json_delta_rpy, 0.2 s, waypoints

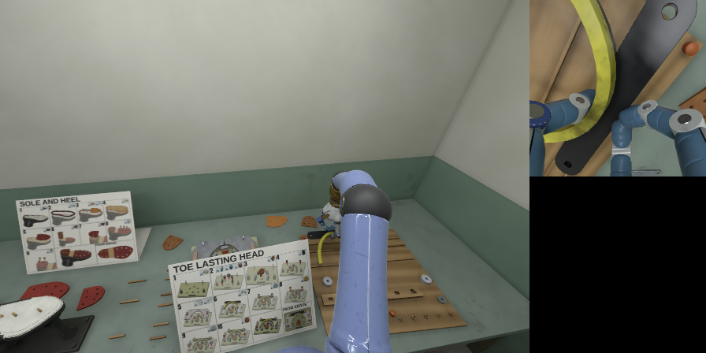R 585 -233 126, -1 0 -100, 100 -5 -1, 14, tips 0 -26 147, 4 8 140, -6 8 140. Base. Camera 28 136 807, 82 -14 -56, -16 -99 0

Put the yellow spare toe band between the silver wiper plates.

{"arm": {"position": {"x": 8.9, "y": 54.3, "z": 1.7}, "rotation": {"roll": 0.2, "pitch": 1.0, "yaw": 0.5}, "grip": 0.13, "thumb": {"thumb_x": 0.0, "thumb_y": 37.1, "thumb_z": -22.2}, "index": {"index_x": -22.0, "index_y": -18.0, "index_z": -20.1}, "middle": {"middle_x": 23.0, "middle_y": -18.0, "middle_z": -21.0}}, "base": {"forward": 0.0, "left": -0.1, "turn_left": 0.0}}
